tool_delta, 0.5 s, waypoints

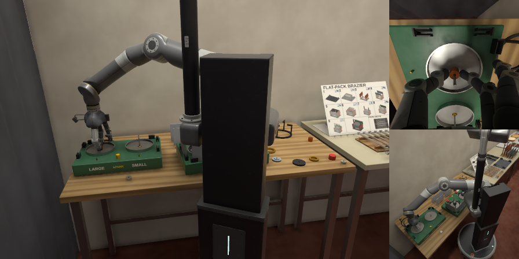R -481 562 1295, 0 100 2, -8 -2 100, 22, tips 0 -23 176, 30 95 176, 0 22 178, -30 95 176. Base. Camera 656, -1 36 93, 100 3 0

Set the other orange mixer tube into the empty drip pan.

R456505451500500500515t500492500i500526483m500507500r500526483 B500500500
